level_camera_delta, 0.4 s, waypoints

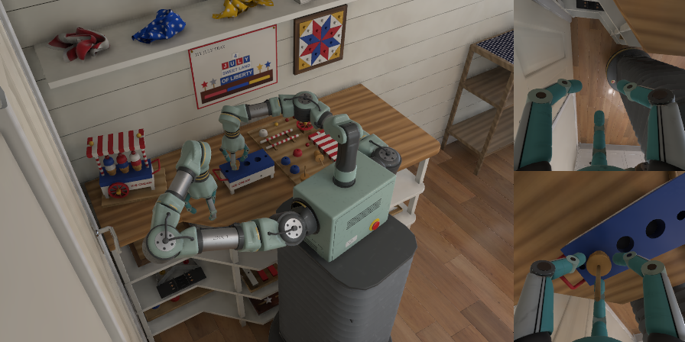R -146 1265 1417, -1 100 5, 85 4 -53, 47, tips 0 -32 147, 27 15 147, -27 16 147. L -216 1115 1021, 0 100 0, 45 0 89, 60, tips 0 38 147, 33 -18 146, -33 -19 147. Base. Camera 1395, -3 68 73, 100 4 0

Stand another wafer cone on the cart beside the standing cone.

R508433498500500500507t500496500i504502500m497502500 L500500500500500500501t500500499i500500500m500501500 B500500500
